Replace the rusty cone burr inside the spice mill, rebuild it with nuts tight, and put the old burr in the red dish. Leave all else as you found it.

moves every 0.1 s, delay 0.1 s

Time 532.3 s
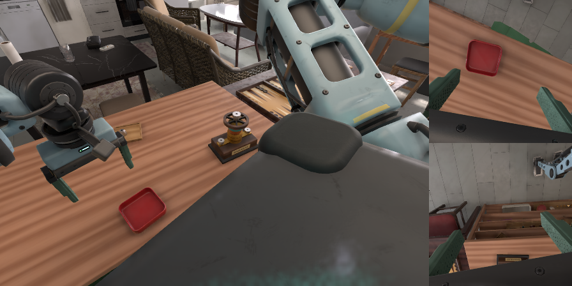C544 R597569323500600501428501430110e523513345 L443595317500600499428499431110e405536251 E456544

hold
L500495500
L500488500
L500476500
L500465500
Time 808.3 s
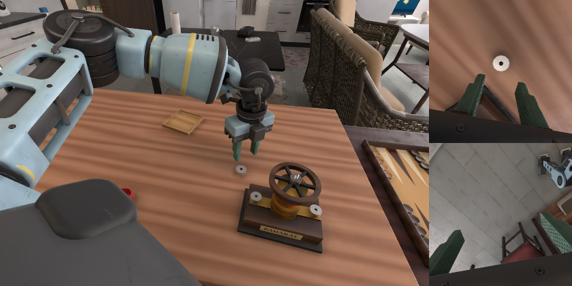C542 R584563125500600500423501564110e619522193 L522607352500600499589500545044e448532344 E540542

L499516501
L500506500
hold
hold
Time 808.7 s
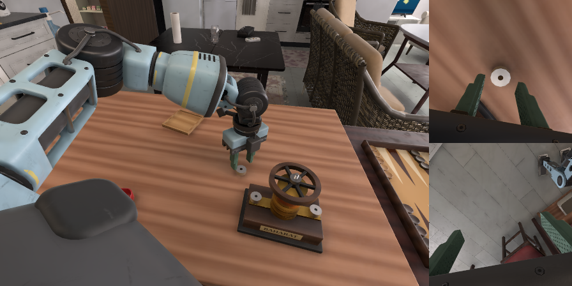C542 R584563125500600500423500564110e619522193 L521615353500600500588500548044e448536345 E540542

L501504499
L501508499
L500514500
L500517500
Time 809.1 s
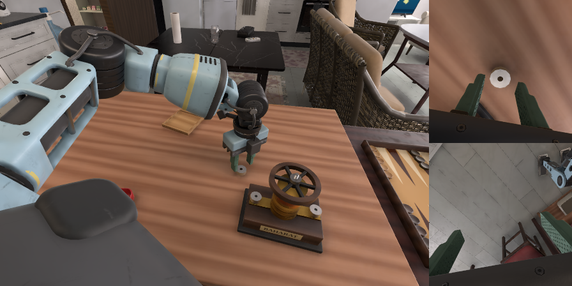C542 R584563125500600500423500564110e619522193 L522618353500600500588500548044e449537345 E540542

L500515500
L500510500
hold
L500502500
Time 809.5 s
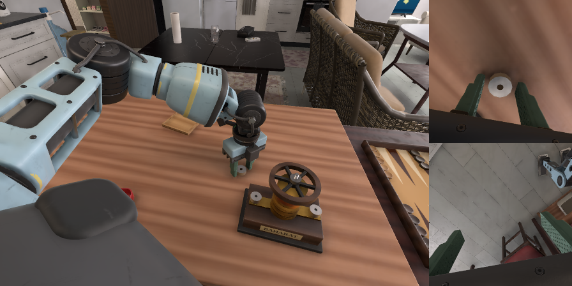C542 R584563125500600500423500564110e619522193 L522623353500600500588500548044e450540345 E540542

L500500500500500500460
L500500500500500500460
L500499500500500500463
hold
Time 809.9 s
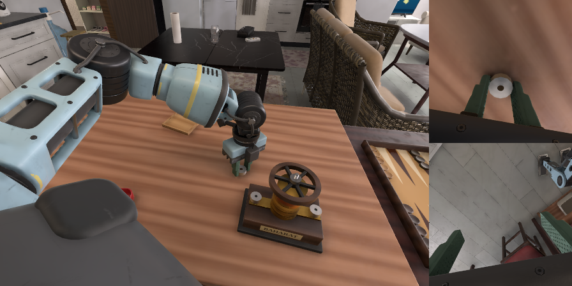C542 R584563125500600500423500564110e619522193 L522624353500600500588500548030e450540345 E540542

hold
L500500500
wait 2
L500492500
L500482500
L500467499e495481499
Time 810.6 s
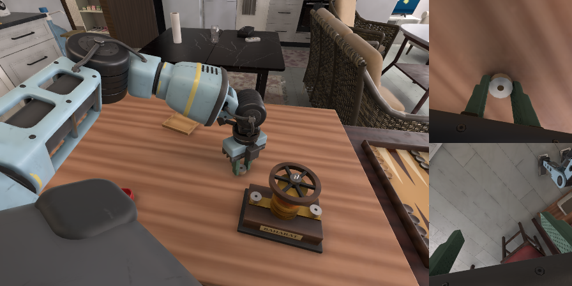C542 R584563125500600500423500564110e619522193 L522621353500600500588500548030e450540345 E540542

L500455498
L503447494500499500500
L507447489499498500500
L512451482499496500500
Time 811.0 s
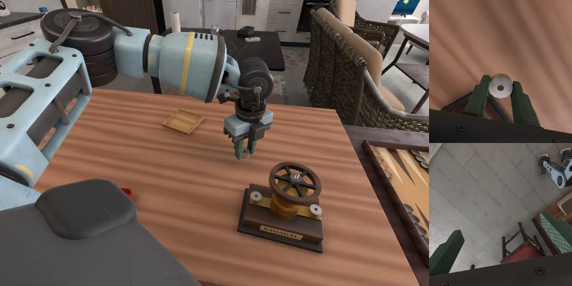C542 R584563125500600500423501564110e619522193 L523601351500600500587500549030e447531344 E540542

L517455475500494500500
L522462467500492500500e518476492
L526469461500491500500e525476490
L528476458500491500500
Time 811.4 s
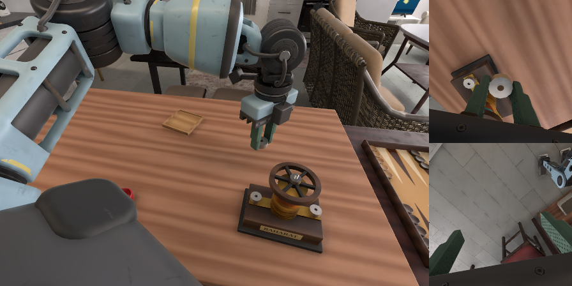C542 R584564125500600500423500564110e619523193 L531584339500600500582500558030e452522341 E540542

L528482457499491500500
L528485457499490500500
L526490460500490500500
L519498471500493500500
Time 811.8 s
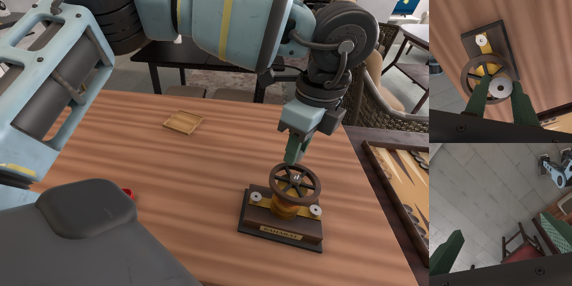C542 R584564125500600500423501564110e619523193 L542576321500600500572500569030e465514336 E540542

L511505484
L505506494499499500500
hold
hold
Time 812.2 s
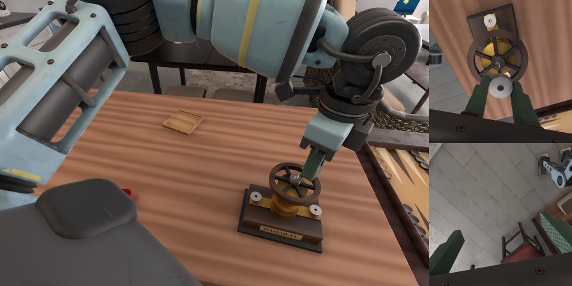C542 R584564125500600500423501564110e619523193 L547577315500600500569500572030e472513333 E540542

hold
L498500501
L496501501
L495501501500500499500
L495501502
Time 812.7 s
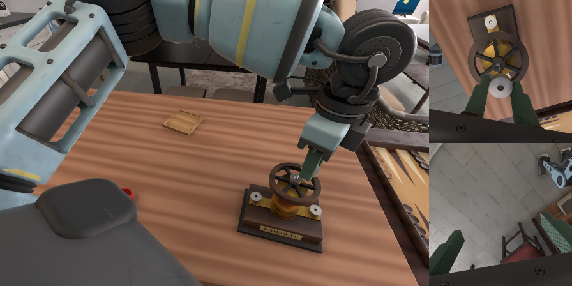C542 R584564125500600500423500564110e619523193 L546578315500600500569500572030e471513333 E540542

L495501502
L495501502
L496501502
L495501502
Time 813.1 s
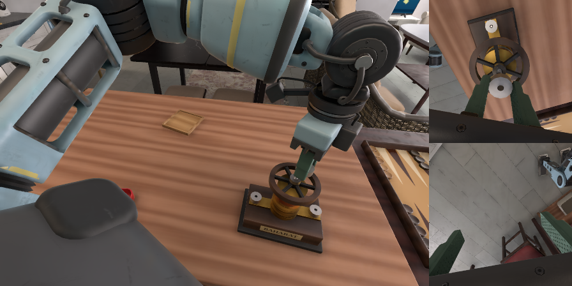C542 R584564125500600500423500564110e619523193 L544578316501600500569500572030e469514334 E540542

L495502501
L496503501
L498504500
L500505500
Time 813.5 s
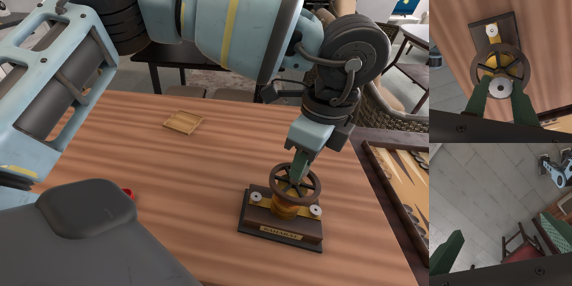C542 R584564125500600500423500564110e619523193 L542579316501600500569500572030e467514335 E540542

L500505500
L500505500
L500505500
L500505500
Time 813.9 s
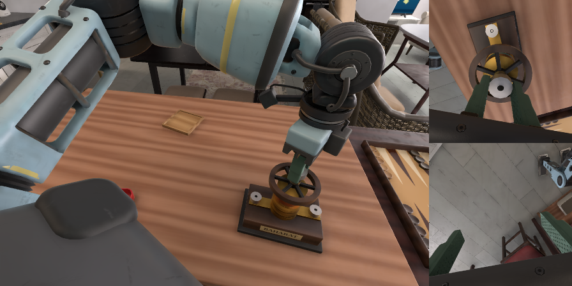C542 R584564125500600500423500564110e619523193 L542581316501600500569500572030e467515336 E540542

L500504500e501498499
L500500500
hold
hold
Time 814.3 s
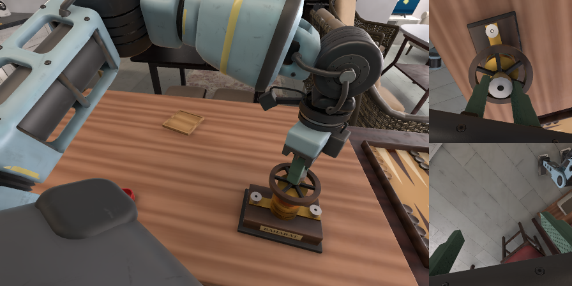C542 R584564125500600500423500564110e619523193 L542582316500600500569500572030e468515335 E540542

hold
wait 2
L500500500501522500500
L500500500501545500500
L500500501501553500500
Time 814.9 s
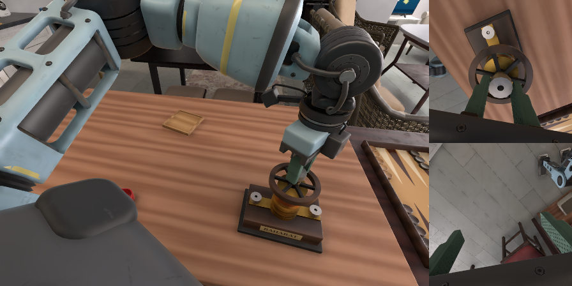C542 R584564125500600500423500564110e619523193 L542582316500600500583500555030e468515336 E540542

L500500501501553500500
L500500501501554500500
L501500501501554500500
L501500501501553500500
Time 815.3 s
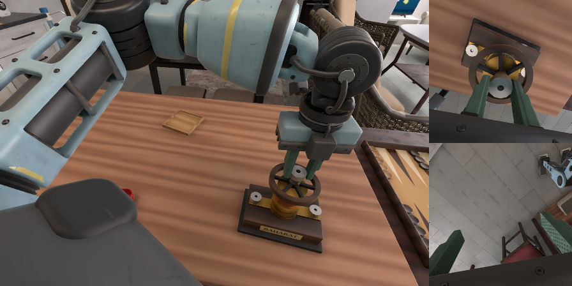C542 R584564125500600500423500564110e619523193 L542582316500600499598500478030e468521338 E540542

L501500501501554499500
L501500501501554499500e498505502
L501500501501554499500
L501500501501554499500
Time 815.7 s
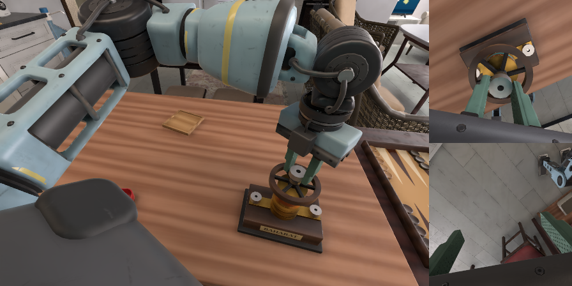C542 R584564125500600500423500564110e619522193 L542582316500600499552500415030e468524339 E540542

L501500501501554500500
L501500501501553500500
L501500501501553499500e500504501
L501500501501554499500
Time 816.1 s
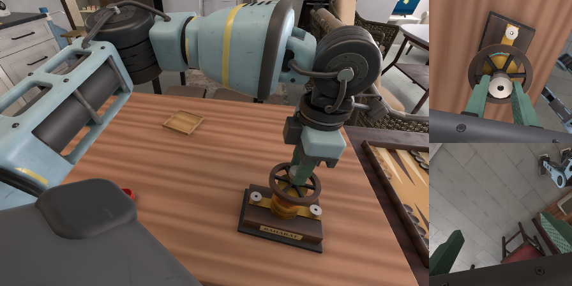C542 R584564125500600500423500564110e619523193 L542582316500600499475499403030e468528340 E540542

L501500500501554499500
L501500500502554499500
L501500500502554499500e499503501
L501500500501554499500
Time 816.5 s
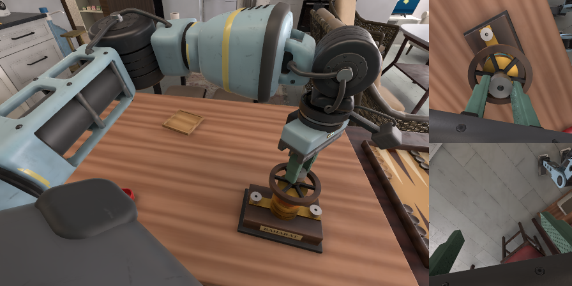C542 R584564125500600500423500564110e619523193 L542582316500600499413499451030e468531340 E540542

L501500500502554499500
L500500500502554499500
L500500500501554499500
L500500500501554500500e499503501
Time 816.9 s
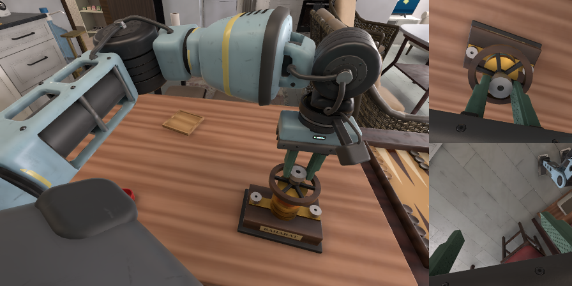C542 R584564125500600500423500564110e619523193 L542583316500600500404500529030e469533341 E540542

L500500500501554500500
L500500500501553500500
L500500500501553500500
L500500501501554500500e501502500
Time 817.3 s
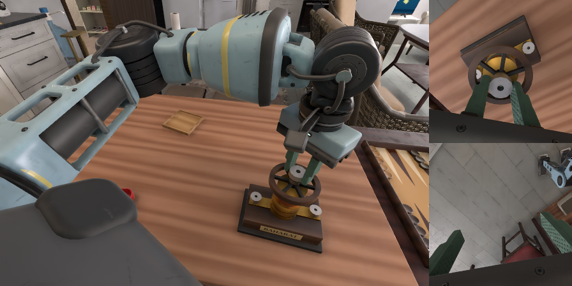C542 R584564125500600500423500564110e619523193 L542582316500600500454500589030e469535341 E540542

L500500501501550500500
L500500501501531500500
L500500501501512500500
hold
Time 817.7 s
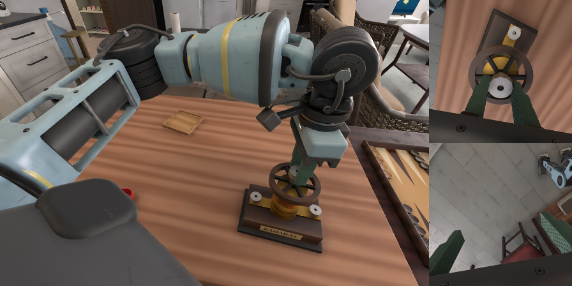C542 R584564125500600500423500564110e619523193 L542582316500600499510501599030e469536341 E540542

hold
L500500501501477500510
L500500501500454500507
L500501500500445500500e500493499
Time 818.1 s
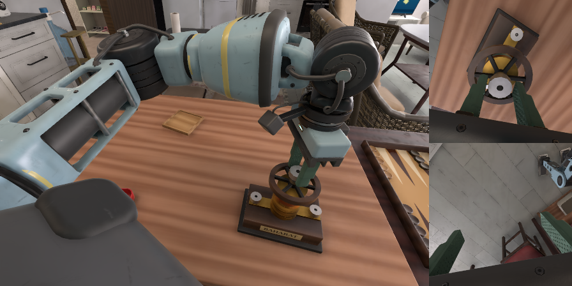C542 R584564125500600500423500564110e619523193 L542582316500600500489500599040e469536341 E540542

L500501500500445500500
L500500500500446500500
L500500500499446500500
L500499500499445499500e499494500
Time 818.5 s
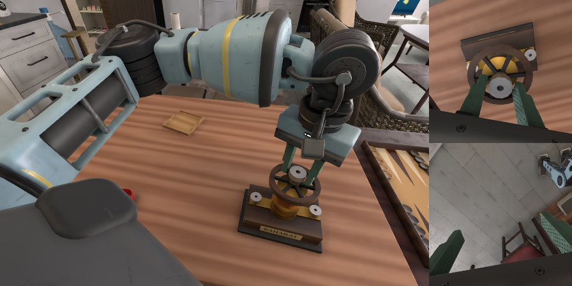C542 R584564125500600500423500564110e619523193 L542583316500600500420500560037e469534341 E540542

L500500500499445499500
L499500499499445500500
L500500499499445500500e499494499
L501500500500446500500
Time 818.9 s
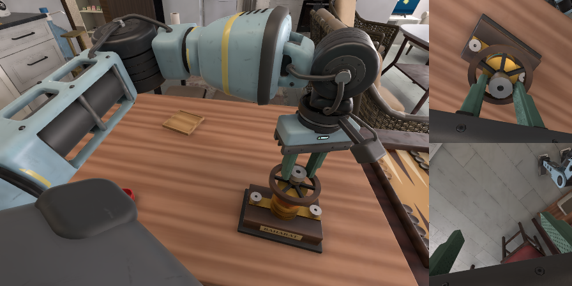C542 R584564125500600500423500564110e619523193 L542583316500600500402500482037e468532341 E540542

L500500500500446500500
L500499500499446500500e499494499
L500500500499445500500
L500500500500445499500
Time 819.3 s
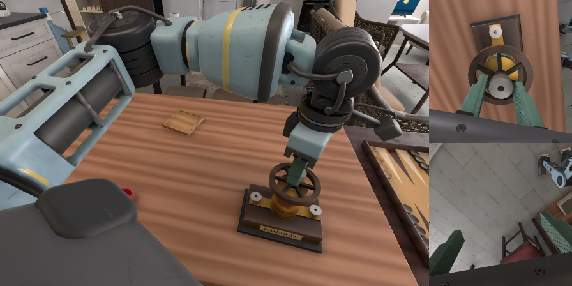C542 R584564125500600500423500564110e619523193 L542582316500600500446500416037e468530340 E540542

L500500500500446499500e499491498
L500500500499445500500
L500500500499445500500
L500500500499446500500
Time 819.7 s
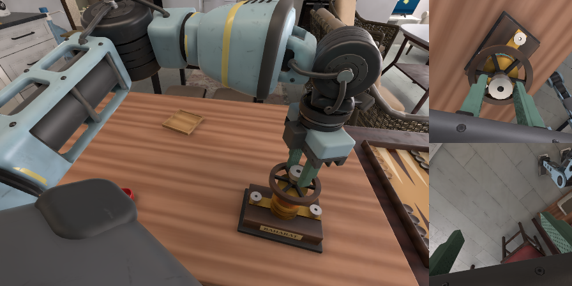C542 R584563125500600500423501564110e619523193 L542582316500600500524500403037e468526339 E540542

L500500500499446500500e499492498
L500500500500445500500
L500499500500445500500
L500500499499445500500e500490497
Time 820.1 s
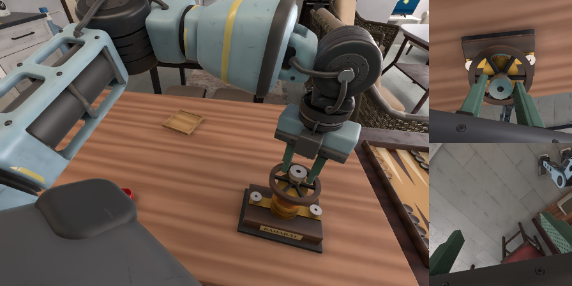C542 R584563125500600500423500564110e619522193 L542582316500600500587500451037e468523338 E540542

L500500500499446500500
L500500500500446500500
L500500500500445500500
L500500500499445500500
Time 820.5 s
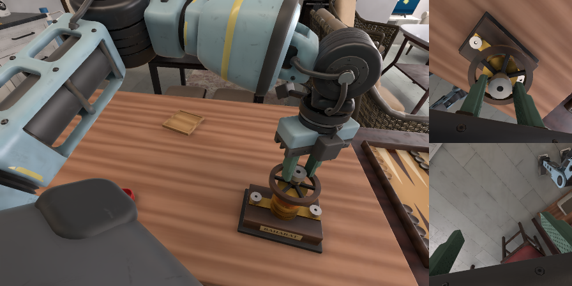C542 R584564125500600500423500564110e619523193 L542583316500600500595500530037e468520337 E540542

L500500500499453500463e500490496
L500500500500491500500
L500500500501531500500
L501500500501551500500
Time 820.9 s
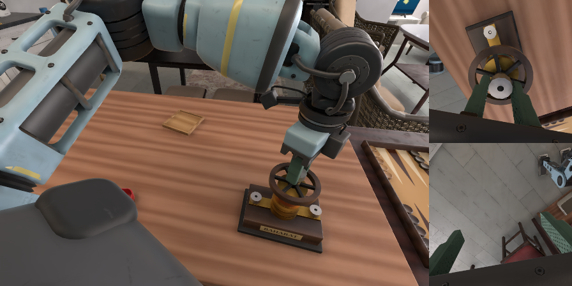C542 R584564125500600500423500564110e619523193 L542583316500600500578500562031e468517336 E540542

L501500500501555500500
L501500500501555500500
L500500500501555500500e500506502
L500500500501555500500
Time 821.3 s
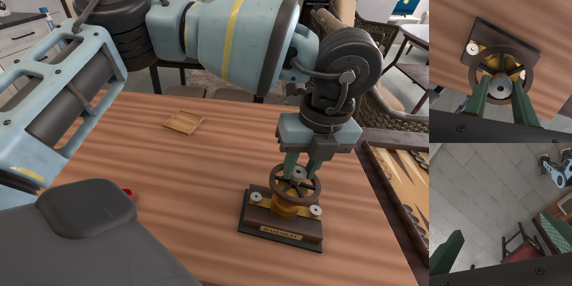C542 R584564125500600500423500564110e619523193 L542583316500600500599500486031e468521338 E540542

L500500500501555500500
L501500500501554500500
L501500500501554500500
L501500500501555500500e501505501
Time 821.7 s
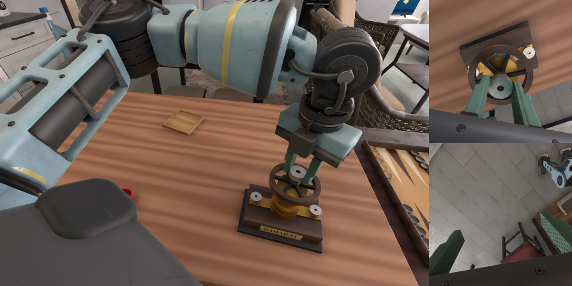C542 R584564125500600500423500564110e619523193 L542583316500600500558500418031e468525339 E540542

L500500501501555500500
L500500501501555500500
L500500501501555500500
L501500501502554499500e500504501
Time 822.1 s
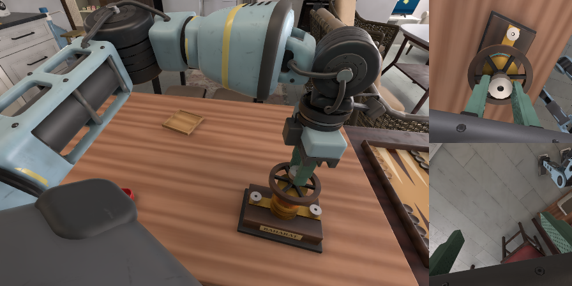C542 R584563125500600500423500564110e619523193 L542582316500600499479499402031e468528340 E540542

L501500501502554499500
L500500501502555499500
L500500501501555499500
L500500501501555500500e499504501
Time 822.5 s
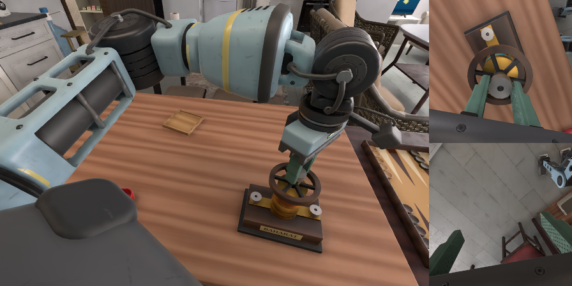C542 R584564125500600500423500564110e619523193 L542583316500600499415499448031e468531340 E540542

L500500501501555499500
L500500501501555499500
L500500501501554499500e500503501
L500500501501554499500
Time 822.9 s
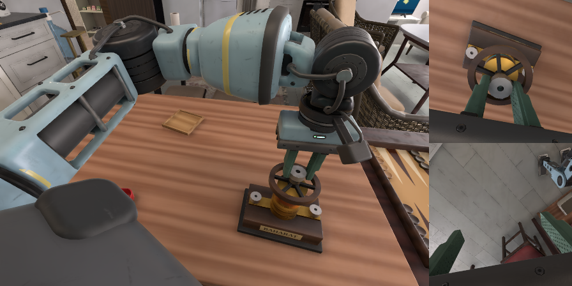C542 R584563125500600500423500564110e619523193 L542582316500600499404500527031e468533341 E540542

L500501501501555499500
L500501501501555500500
L500501501501554500500e501502500
L500501501501555500500
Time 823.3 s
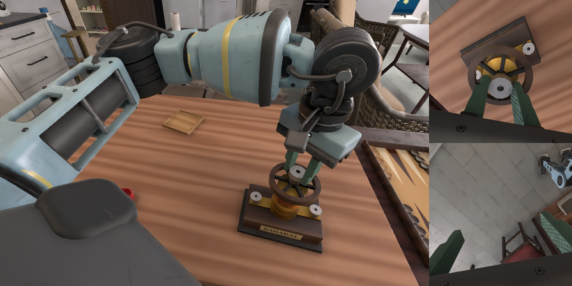C542 R584564125500600500423500564110e619523193 L542582316500600499453500588031e469535341 E540542

L500501501501551500500
L500501501501532500500
L500500501501512500500
hold
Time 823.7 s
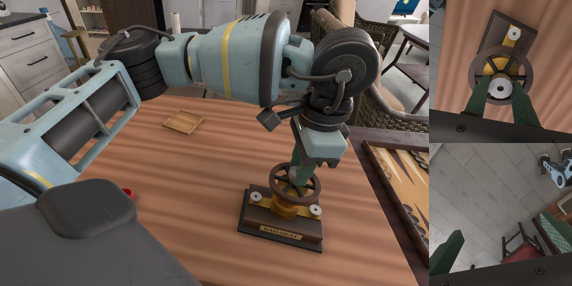C542 R584564125500600500423500564110e619523193 L542583316500600499511501599031e469537341 E540542

hold
L500500501501477500510
L500500501501454500506
L500500500500445499500e497493500
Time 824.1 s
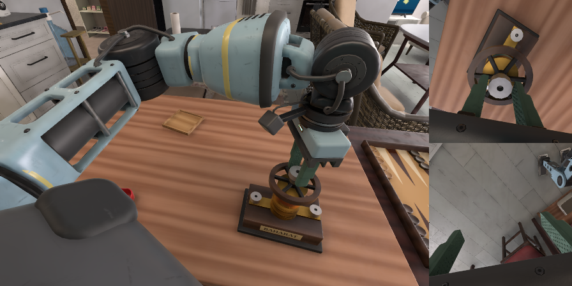C542 R584564125500600500423500564110e619523193 L542583316500600500489500599040e469536341 E540542

L500500499500445499500
L500500500500445500500
L500501500499445500500
L500500500499446500500e499494500
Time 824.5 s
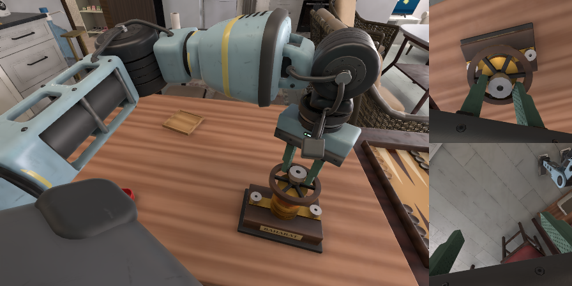C542 R584564125500600500423500564110e619523193 L542583316500600500420500559037e469534341 E540542

L500500500499446500500
L500500499500445500500
L500500500500445499500e499494499
L500500500499446499500
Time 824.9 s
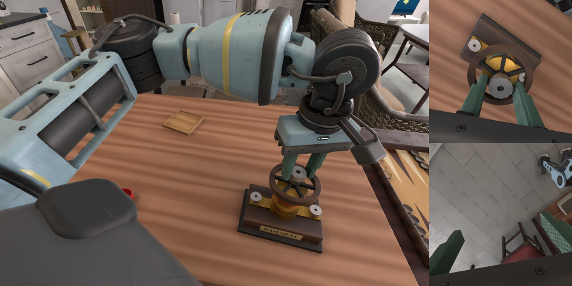C542 R584564125500600500423500564110e619523193 L542583316500600500402500482037e469532340 E540542

L500500500499446500500
L500499500499445500500e501492498
L500500500500445500500
L500500500500445500500
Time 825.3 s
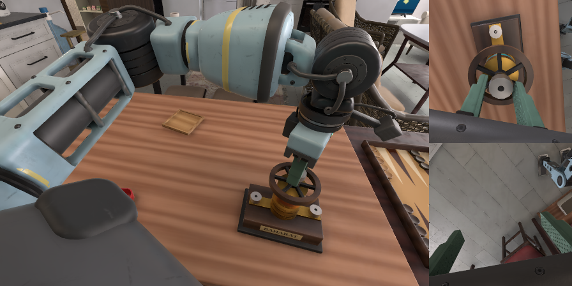C542 R584563125500600500423500564110e619523193 L542583316500600500446500416037e468529340 E540542

L500500500499446500500
L500500500499446499500e500492498
L500500500500445499500
L500500500500445500500
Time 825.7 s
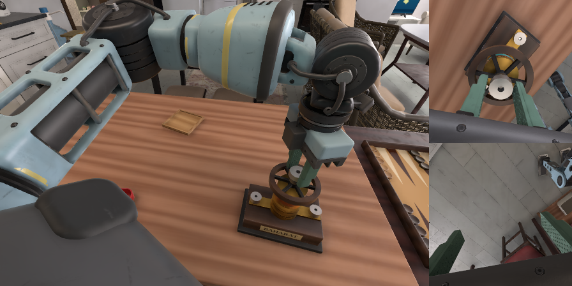C542 R584564125500600500423500564110e619523193 L542583316500600500524500403037e468527339 E540542

L500500499499446500500
L500500500499445500500e500490497
L500500500499445500500
L501500500500446500500
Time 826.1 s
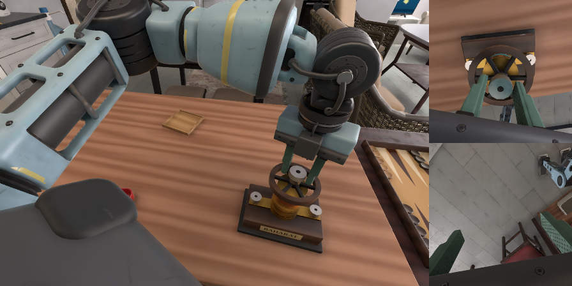C542 R584563125500600500423501564110e619522193 L542583316500600500587500451037e468523338 E540542

L500500500500446500500
L500500500499445500500
L500500500499445499500e499490497
L500500500500445500500
